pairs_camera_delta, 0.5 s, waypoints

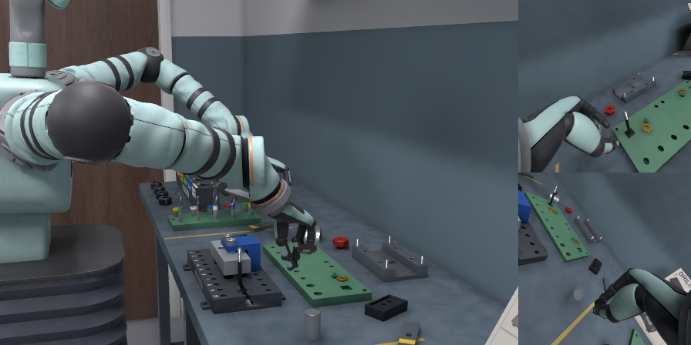R 58 146 1013, 0 98 20, 86 -11 50, 0, tips 12 32 105, 16 41 105, 6 37 60. L 48 58 1543, 9 96 -26, -98 4 -20, 10, tips 13 -23 104, 13 -55 106, 5 -37 63. Base. Camera 500, -1 -98 -20

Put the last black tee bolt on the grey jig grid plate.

R: position x=-1 y=+0 z=+0 rotation rx=+0.0 ry=+0.0 rz=-0.1 thumb thumb_x=+0 thumb_y=+3 thumb_z=-1 index index_x=+0 index_y=+1 index_z=+0 middle middle_x=+0 middle_y=+0 middle_z=+1 | L: position x=+46 y=+65 z=-11 rotation rx=-0.2 ry=-3.8 rz=-1.4 grip=+1 thumb thumb_x=+0 thumb_y=+0 thumb_z=+0 index index_x=+0 index_y=+0 index_z=+0 middle middle_x=+0 middle_y=+0 middle_z=-1 | base forward=+0 left=+0 turn_left=+0.0
